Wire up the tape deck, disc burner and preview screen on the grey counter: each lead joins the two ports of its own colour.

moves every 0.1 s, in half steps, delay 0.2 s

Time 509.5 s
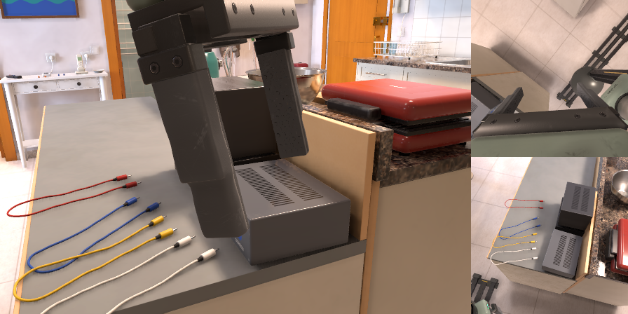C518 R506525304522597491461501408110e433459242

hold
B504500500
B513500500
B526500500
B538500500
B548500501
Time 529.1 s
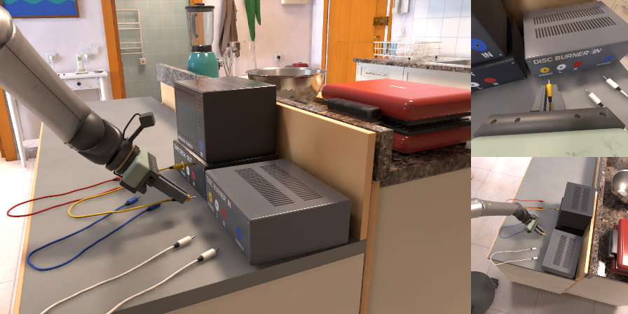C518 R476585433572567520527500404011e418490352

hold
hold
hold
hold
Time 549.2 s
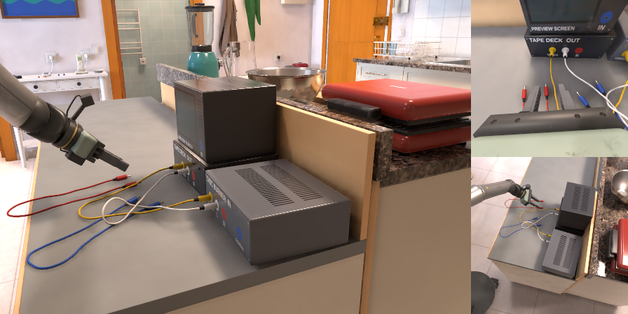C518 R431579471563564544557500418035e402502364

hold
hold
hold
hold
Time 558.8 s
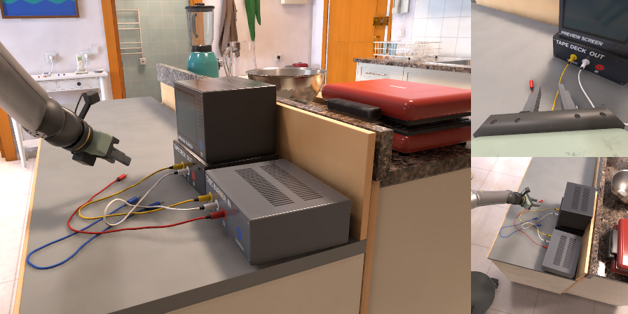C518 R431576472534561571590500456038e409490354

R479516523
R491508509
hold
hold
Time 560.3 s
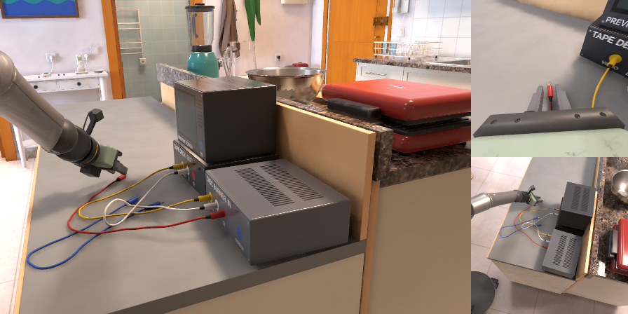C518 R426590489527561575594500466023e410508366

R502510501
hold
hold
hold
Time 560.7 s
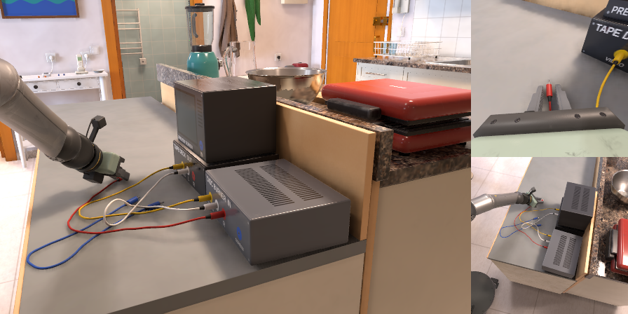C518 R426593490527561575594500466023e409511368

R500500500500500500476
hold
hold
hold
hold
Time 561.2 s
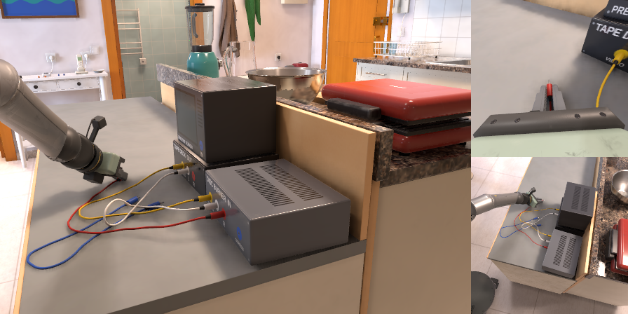C518 R426593490527561575594500466011e409511368

hold
R500484500
R500466500500502500500
R506448492500508500500
R516442486500514500500
R533452472498520499500e508466480
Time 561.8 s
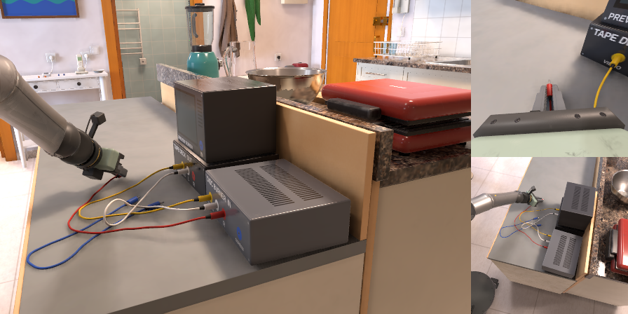C518 R426589489527561575594500466011e409509367

R548472460498526499500e506468480
R556484453500530500500e498474483
R557492451500534500500e496480486
R560496450500534500500
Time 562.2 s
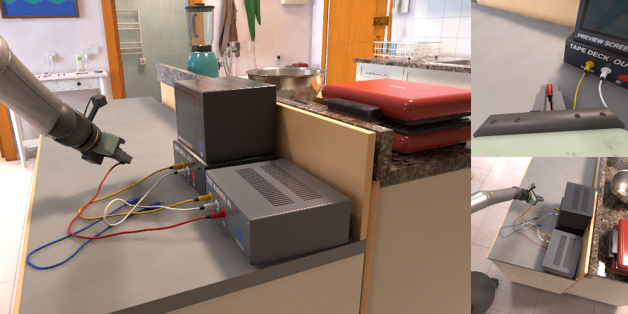C518 R433579484538561570588500452011e410501363

R560500450500534500500
R558506449498534499500
R556512453498534499500
R555526461500534500500
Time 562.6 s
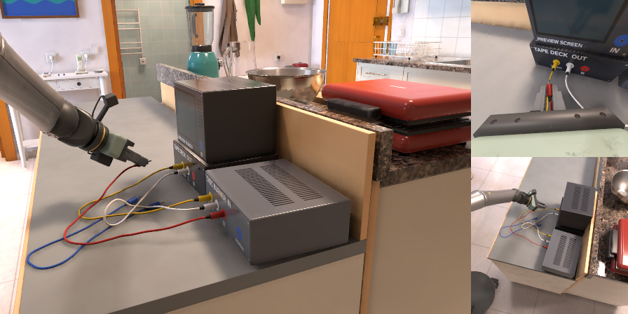C518 R446578472554561558573501431011e410497360

R552538473500532500500
R553532494498528499500
R553514512498526499500
R539506516500516500500
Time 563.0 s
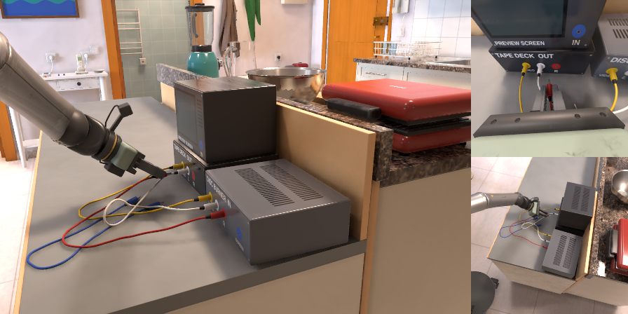C518 R458583464567561542553500415011e410501362

R519502510500506500500
R509498505
hold
R500500500
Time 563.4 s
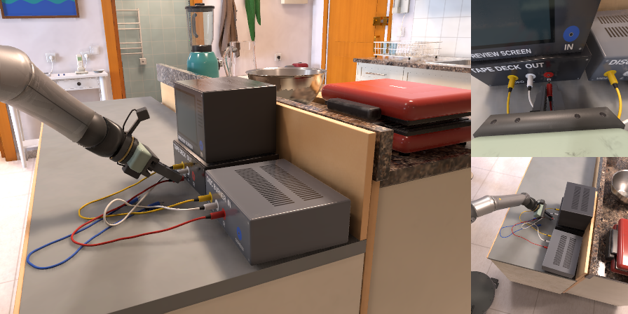C518 R467586466572561532541499409011e413510367

hold
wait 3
R504500502
R509500505
R512500507
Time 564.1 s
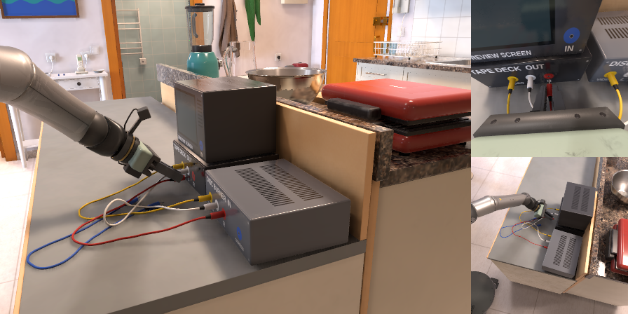C518 R467585466572561533542499409011e413510367

R512500507
R512500507
R513500505
R515500506
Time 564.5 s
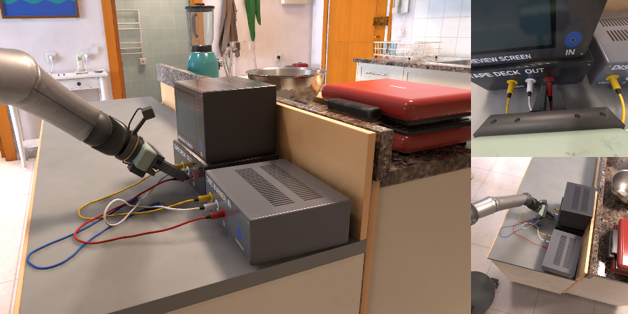C518 R469586467572561532541499409011e414511367

R519500508
R519500508
R520500508
R520500508
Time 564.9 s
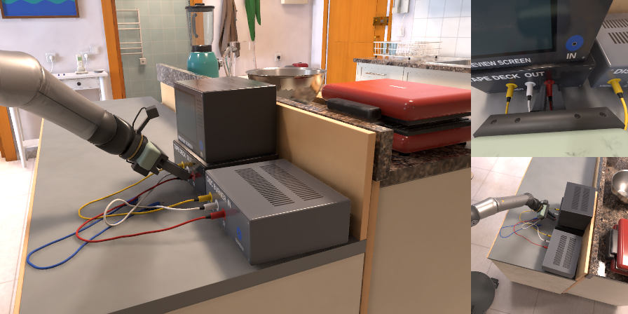C518 R471585468572562532541499409011e416513368

R513500505
R505500503
R498500499
R496500498
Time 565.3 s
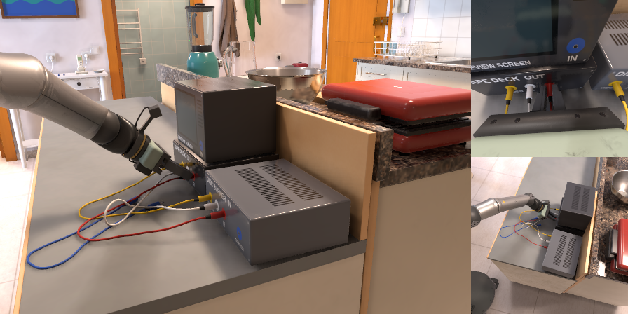C518 R472585469572562532541499409011e416514368

hold
hold
R497500496500500500512
hold
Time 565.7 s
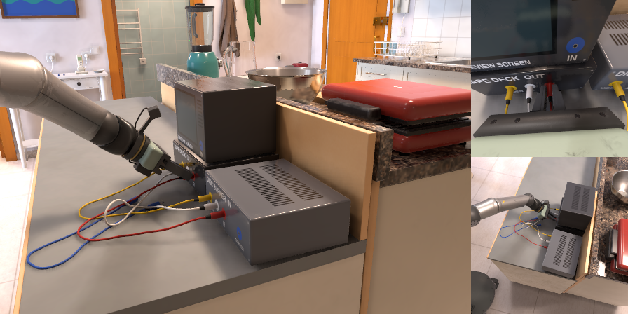C518 R472585469572561533542500409011e416513368

hold
hold
R496490498500500500503e505494496
R487474495e501480489
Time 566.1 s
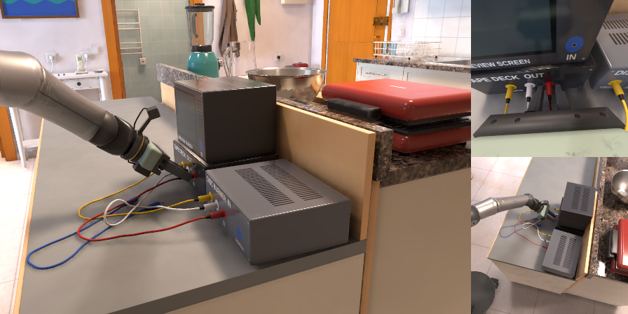C518 R472586468572561533542500409023e415513367

R475464482500492500504
R460462465499480502500
R456468447498470504504
R457484432498466504500
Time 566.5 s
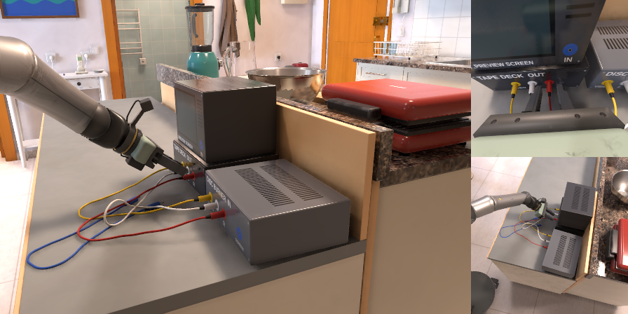C518 R468580465570561536546500411030e415507365

R460496425496466503503
R460502425495466504500e496432435
R465510429495466504500e504446441
R469522434495466504500e511462449
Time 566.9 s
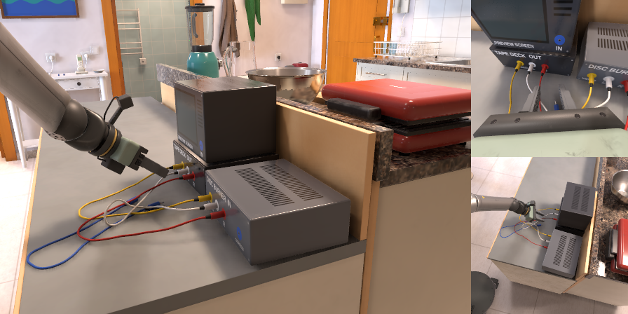C518 R458576450558563552567499426037e412487350

R472528449498472504500e519478465
R484522471498482504500e520492479
R492514489499490502500e514498491
R497506496e505500498
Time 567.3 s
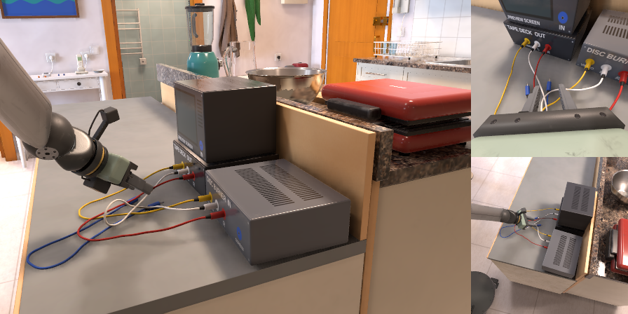C518 R451581437543566562582500443037e414478339

Re502500501
hold
hold
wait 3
R512506520497512501485
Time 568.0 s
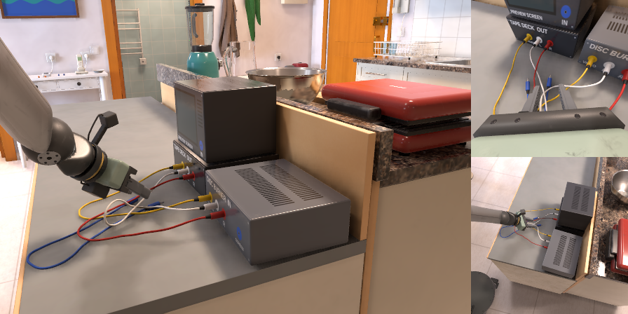C518 R450582437541566563584500446037e416477338

R522514539497522501479
R517532541500524500500
R518544525500524500500
R510540515498516499500
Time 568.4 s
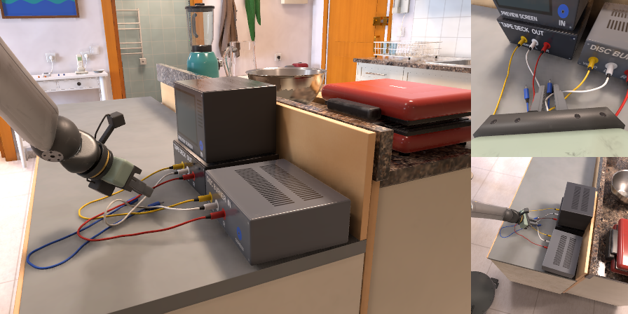C518 R453584442547567558578500437016e412481344

R503528506
R502518501
R500512500
R500506500
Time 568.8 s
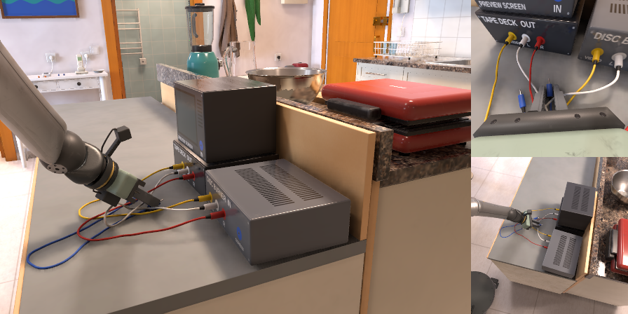C518 R455592445552567553571499430016e411488352

hold
hold
R500502500502500501492
R500502500502500501492
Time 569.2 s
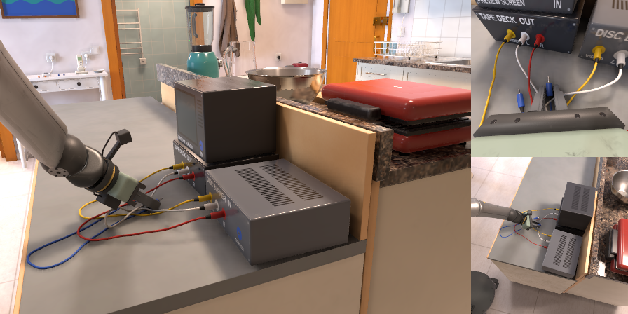C518 R455593445552567553571499430016e412489352

R500500500500500500494
R500500500498500499494
R500500500500500500494
hold
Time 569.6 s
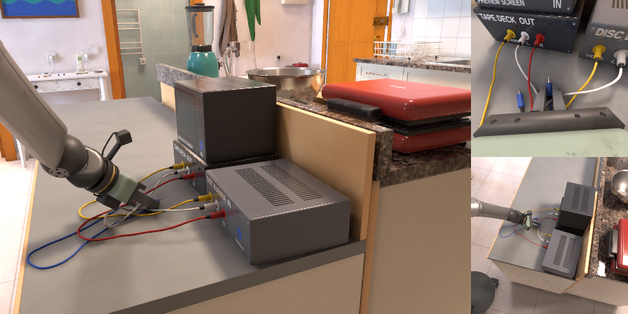C518 R455593445552567553572500430011e412489352

hold
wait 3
R505476503e506490489
R512450504
R522428498499504502500
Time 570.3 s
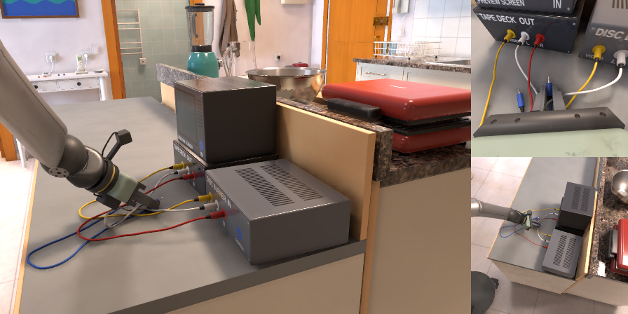C518 R455593445552567553572500430011e412489352

R527418492498506504500
R527428483497508505500
R525452479494508506500
R514476487
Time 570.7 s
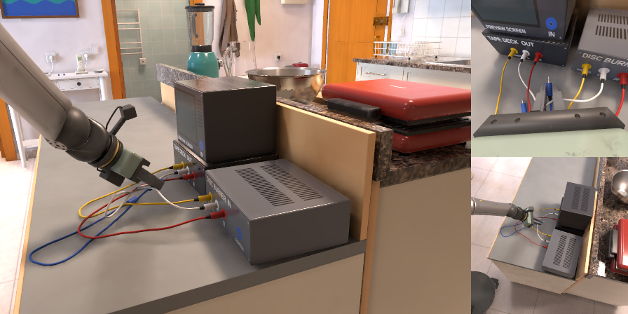C518 R460579444552568551570500428011e413482345

R505492496
hold
hold
hold
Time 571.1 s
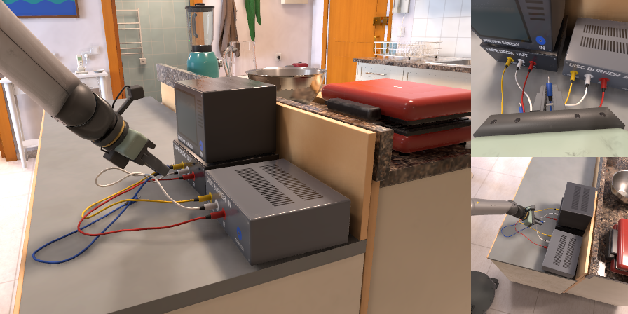C518 R463572441552571548567501426011e415479341

hold
hold
hold
hold
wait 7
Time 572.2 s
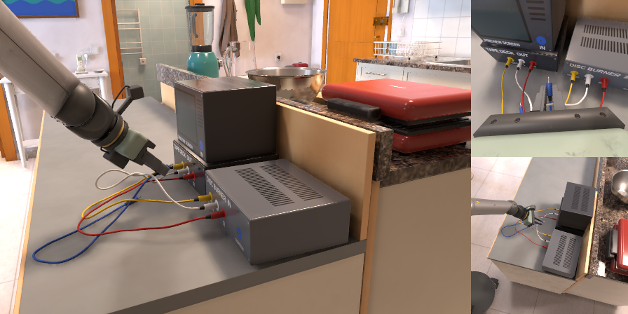C518 R463572441552571548567501426011e415479341

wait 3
R503498499500502500500
R516492491500514500500
R531484480500526500500
R545476467500532500500
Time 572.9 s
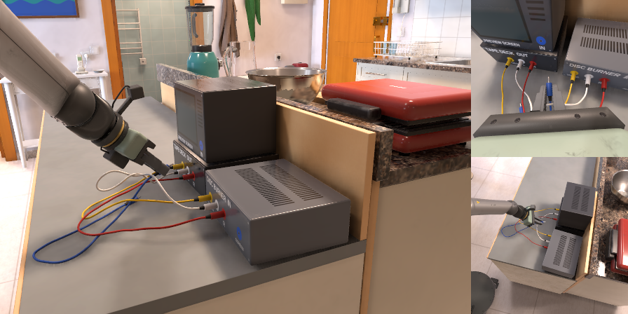C518 R463572441553571548567501425011e415479341

R555474456500534500500
R557480444500536500500
R553488433500538500500
R547496428498538499500e507494488
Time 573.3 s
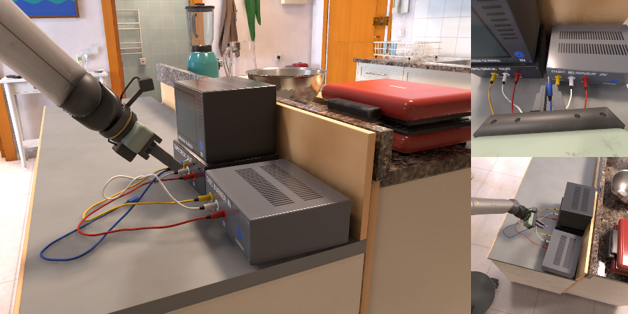C518 R472567434562570535548501412011e415478340

R542502429498536499500e507496490
R534502439500534500500e505498496
R524502454500530500500
R513502475
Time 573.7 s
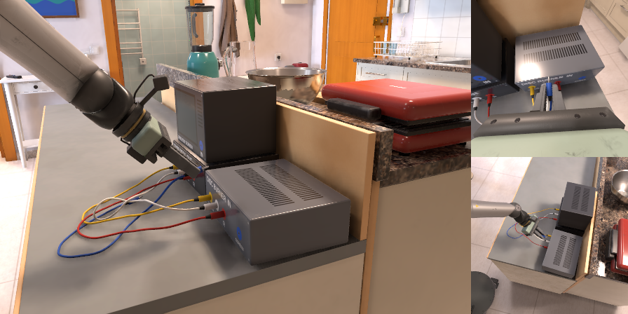C518 R483566419569570516522501402011e416477337

R502500492498504499500
R498498499500502500500
R499500502
hold
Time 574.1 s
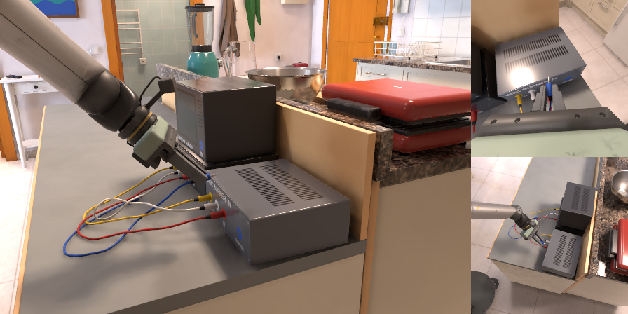C518 R486566412571570506508501400011e417477337

hold
hold
R503510477498492508500
R506522449496482516500
R512536430494478520500
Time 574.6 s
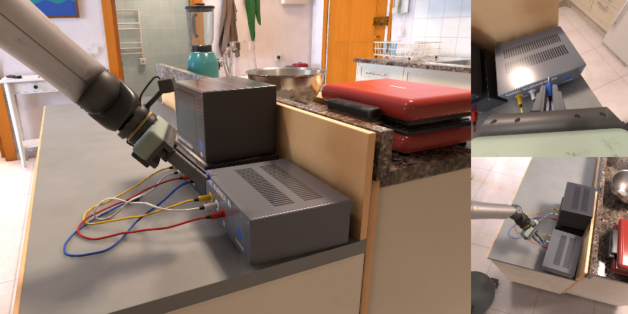C518 R486566413571570506508501400011e417477337

R510554429493476521500
R515574447495478522500
R519582469496480520500
R523560492497484514500
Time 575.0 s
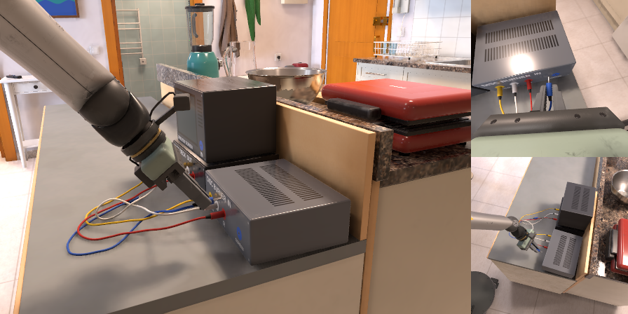C518 R488574399559580513523499403011e421472328

R524524501498490508500
R514504503
R504502500
hold
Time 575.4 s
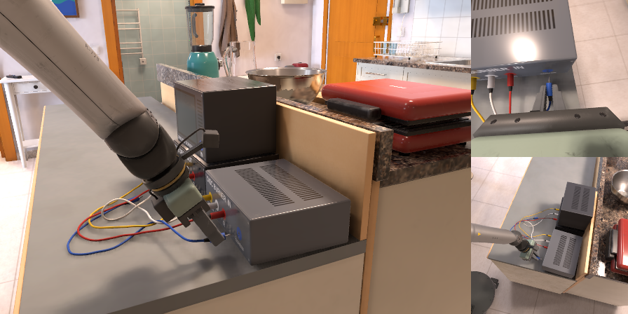C518 R493587396548586518535500406011e430476327

hold
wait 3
R505500503
R509500505
R511500506
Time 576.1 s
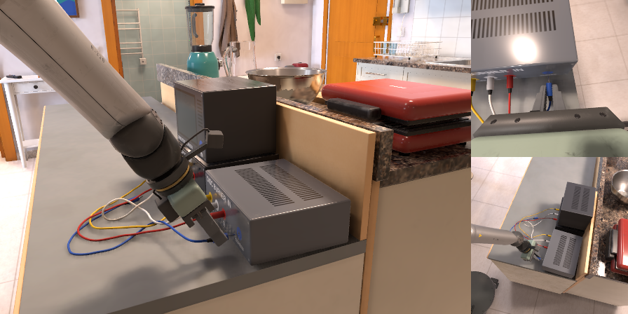C518 R493587396548586518535500406011e431476327

R513498505
R513500505
R513500505
R517500507
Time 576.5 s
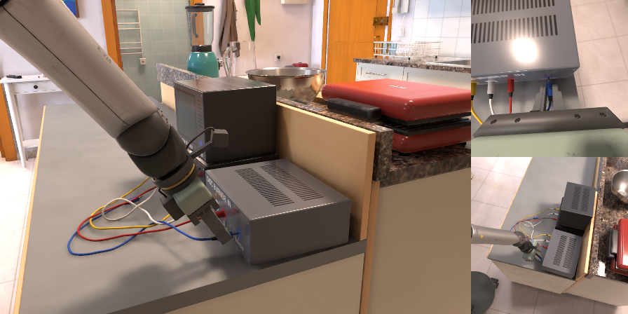C518 R496587397548586518535500406011e432478328

R517500507
R519500508
R522500509
R519500508
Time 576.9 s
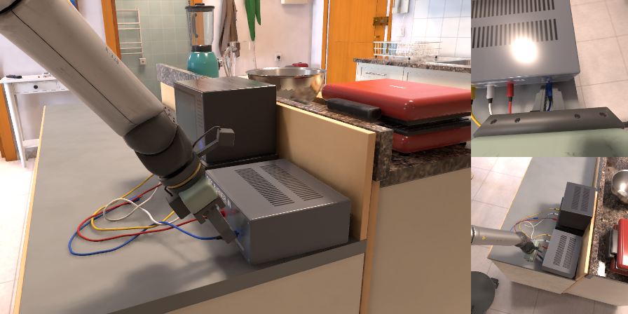C518 R497587398547587517535500406011e434479328

hold
R505500503
R498500499
hold
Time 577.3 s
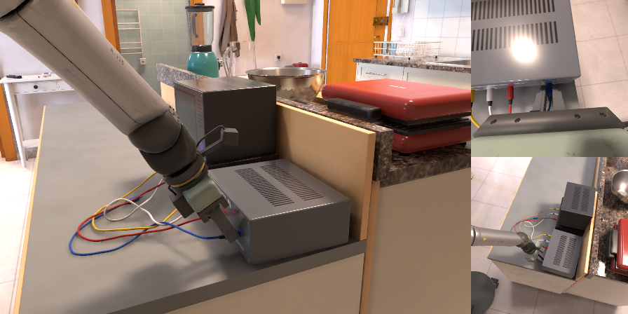C518 R498587398546587517535500406011e435479328

R498500499
hold
hold
R498500499499500502512
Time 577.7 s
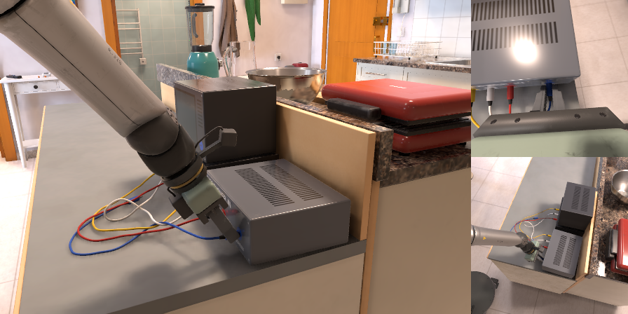C518 R498587398548586518535500406011e434479328

hold
hold
hold
R491488500
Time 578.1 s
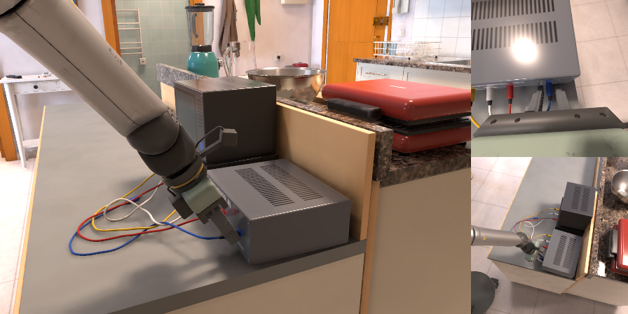C518 R498587398547587517535500406023e434479328

R476468499
R453456512502496496505
R431458532504490493500
R416468553506484492508
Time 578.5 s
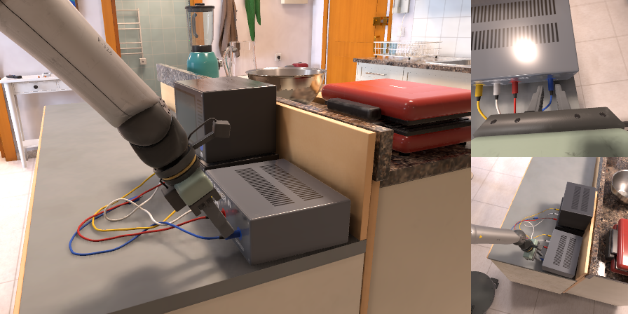C518 R494582398547586518535500406023e432477326

R415482563507480490500e458490512
R415490571508478489500e460498520
R416494573509476487500e458500528
R418496574510474485505e457504529
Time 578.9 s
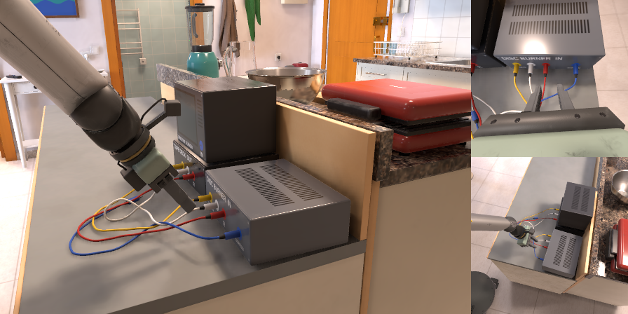C518 R476576410550582528547502412031e422472327

R420500575509474487500
R417502576509476487500
R418502574511476488500
R419510572511476488500
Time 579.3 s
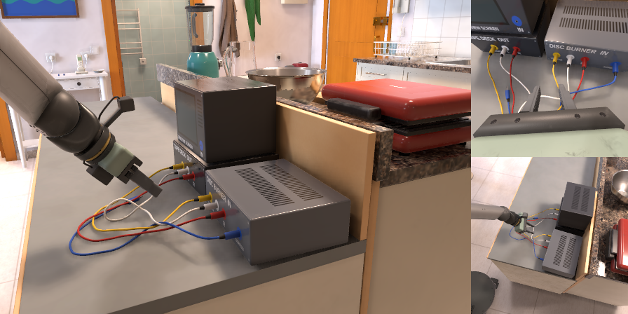C518 R458575427551574544564502423036e413473333

R422524567509478487500
R435530554507484490500e485528542
R459524535505492496500e497522528
R480514517503496499500
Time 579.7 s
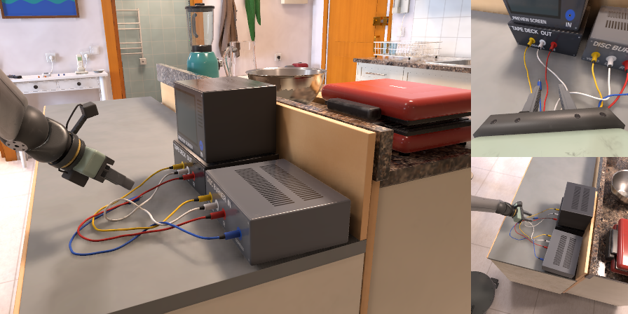C518 R440579443549565558576500435036e405478342

R490506506
hold
hold
hold
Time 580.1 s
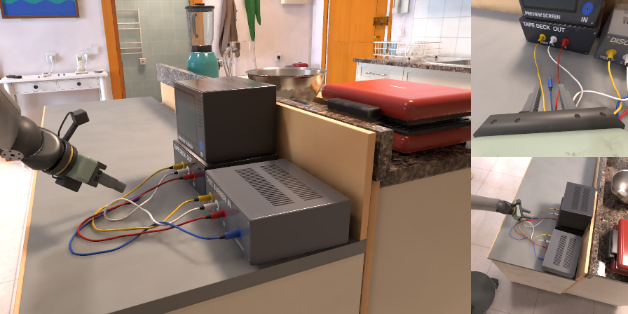C518 R436582446548564560578500437036e404481346

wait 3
R516506517501500498486
R528514533501500498480
R528532533
R519542524
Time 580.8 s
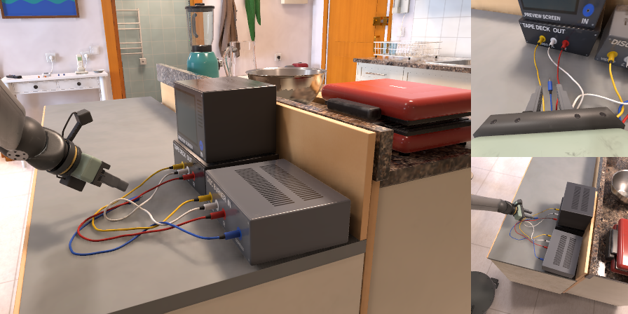C518 R439583449549563560578500437016e405482347

R510540515
R503528504
R500516500
R502512501
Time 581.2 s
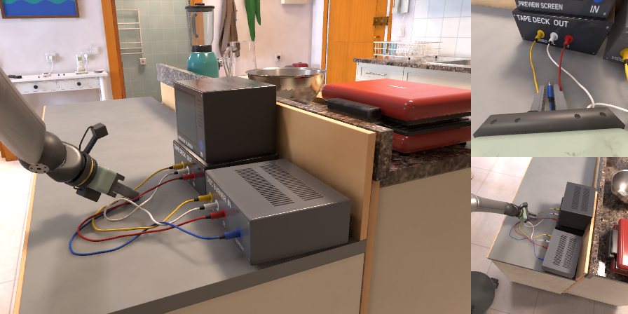C518 R442591453549563560578500437016e407489354

hold
hold
hold
R498500499500500500484
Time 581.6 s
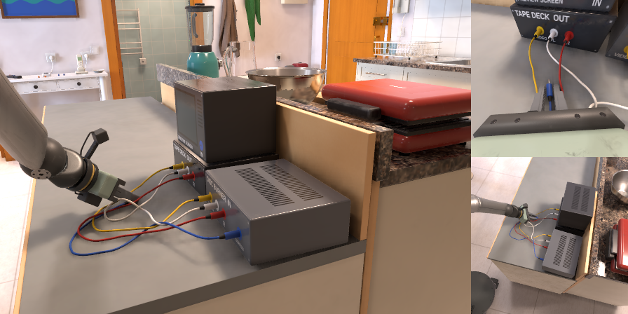C518 R442593453549563560578500437016e408491355

hold
R500500500
hold
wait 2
R500476500500502500500
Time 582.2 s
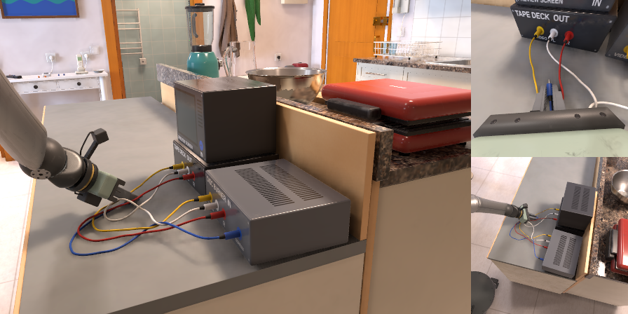C518 R442593453549563560578500437011e408491355

R500450500500504500500
R503426499498512499500
R512414499498520499500e493470474
R531414501500526500500
